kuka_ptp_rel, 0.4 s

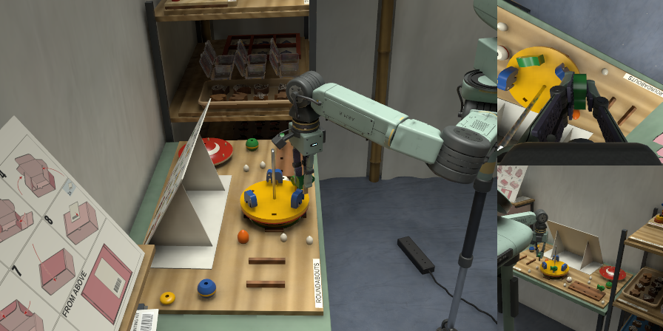R joints -58 102 77 105 75 99 -64, 699 35 167, 0 -1 -100, -26 97 -1, 15. Torso joints 608. Base. Camera 935 1151 916, -7 -85 -53, -99 12 -6

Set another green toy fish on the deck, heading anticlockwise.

PTP_REL {A1 7.81, A2 -3.23, A3 4.26, A4 -13.23, A5 5.63, A6 -0.89, A7 26.25}
GRIP(8.5)
